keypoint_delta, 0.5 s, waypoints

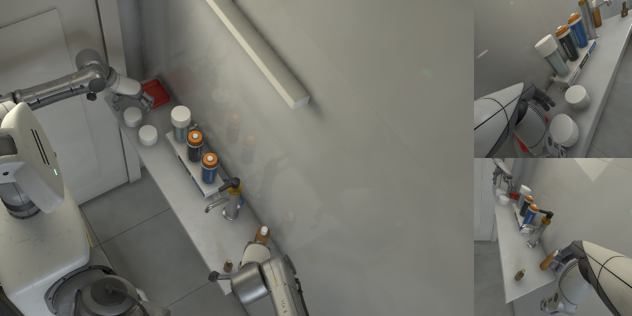R 145 1418 490, 0 100 0, 30 0 95, 60, tips 12 13 134, 26 88 135, 7 89 135, -11 43 71. L -220 1537 1062, 0 100 0, -100 0 -5, 81, tips 11 -2 134, 26 -100 136, 7 -100 136, -11 -44 71. Base. Camera 1600, 7 86 50, 100 -8 0

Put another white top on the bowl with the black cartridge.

R500500500498500496501500505t500500500i500500500m500500500r500500500 L500518500510501500491501499t501496500i500504500m500505500r500500499 B500500500
